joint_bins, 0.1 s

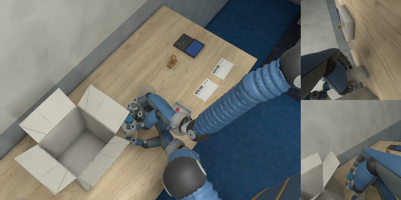R joints 137 -9 25 115 39 46 37, 761 -11 204, 56 53 -64, 69 -72 0, 21, tips 26 42 198, 28 109 200, 11 69 116, -18 65 103. L joints 113 -15 29 104 -159 -74 77, 758 -12 77, 82 47 -31, -50 87 0, 60, tips 26 -31 198, 36 -117 200, 7 -117 200, -22 -116 194. Torso joints 335. Camera 416 380 1329, 26 -40 -88, -80 -61 4

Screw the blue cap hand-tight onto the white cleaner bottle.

126 138 127 128 107 123 126 35 128 128 128 128 128 128 128 128 129 128 128 128 128 128 128 128 128 128 128 75 128 128 128 128 128 128 128 128 128 128 128 128 128
